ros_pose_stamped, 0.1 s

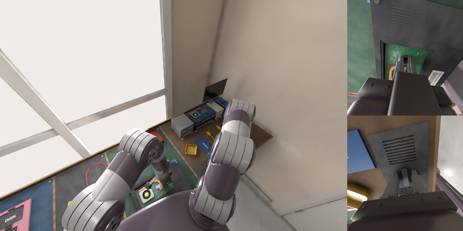R 240 -411 816, 0 0 -100, -99 -14 0, 36. L 279 -99 830, 0 0 -100, -99 -14 0, 11. Base. Camera 16 -38 1635, 64 -30 -71, -43 -91 0
right_pose: {position: {x: 0.2400, y: -0.4112, z: 0.8156}, orientation: {x: -0.756, y: 0.654, z: 0.001, w: 0.001}}
right_gripper: {position: 0.0358}
left_pose: {position: {x: 0.2794, y: -0.0992, z: 0.8298}, orientation: {x: -0.754, y: 0.657, z: -0.002, w: 0.001}}
left_gripper: {position: 0.0107}
base: {forward: 0.0000, left: 0.0000, turn_left: 0.000}

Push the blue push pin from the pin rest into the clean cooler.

right_pose: {position: {x: 0.2403, y: -0.4108, z: 0.8156}, orientation: {x: -0.756, y: 0.654, z: -0.003, w: 0.002}}
right_gripper: {position: 0.0000}
left_pose: {position: {x: 0.2804, y: -0.0991, z: 0.8321}, orientation: {x: -0.754, y: 0.657, z: -0.005, w: 0.002}}
left_gripper: {position: 0.0237}
base: {forward: -0.0001, left: 0.0002, turn_left: 0.000}
